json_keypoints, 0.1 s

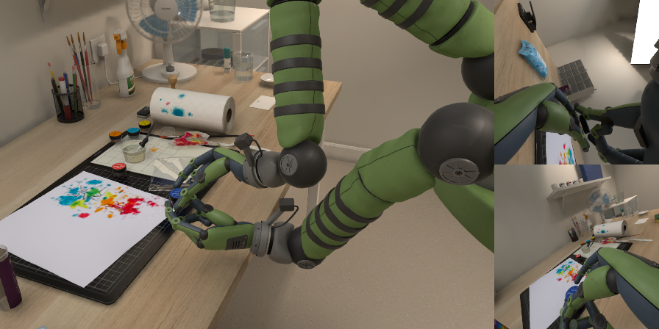R 605 -409 147, 78 -25 -58, -26 -96 7, 30, tips 16 9 146, 15 73 144, 6 35 79. L 603 -416 128, 41 -88 24, -91 -41 5, 20, tips 15 -16 147, 15 -64 144, 6 -37 68. Camera 821 330 646, -37 -78 -50, -90 43 1
{"right": {"points": [511.7, -378.3, 215.9, 611.4, -384.3, 144.7, 598.3, -432.8, 148.4], "thumb": [15.8, 8.7, 146.1], "index": [15.1, 73.3, 143.9], "middle": [6.0, 35.0, 79.0]}, "left": {"points": [554.6, -310.1, 98.8, 585.4, -424.0, 128.5, 621.5, -407.8, 126.7], "thumb": [15.3, -16.2, 146.9], "index": [14.7, -64.5, 144.1], "middle": [6.3, -37.2, 68.2]}}

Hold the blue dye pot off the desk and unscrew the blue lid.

{"right": {"points": [511.8, -378.5, 215.9, 610.4, -388.4, 145.0, 599.4, -429.1, 148.0], "thumb": [14.8, 13.7, 146.1], "index": [15.1, 68.3, 143.9], "middle": [7.0, 34.0, 81.0]}, "left": {"points": [554.7, -310.2, 98.9, 592.4, -420.9, 128.2, 614.5, -411.0, 127.1], "thumb": [14.8, -23.7, 147.1], "index": [15.9, -53.0, 139.6], "middle": [6.5, -36.9, 66.9]}}
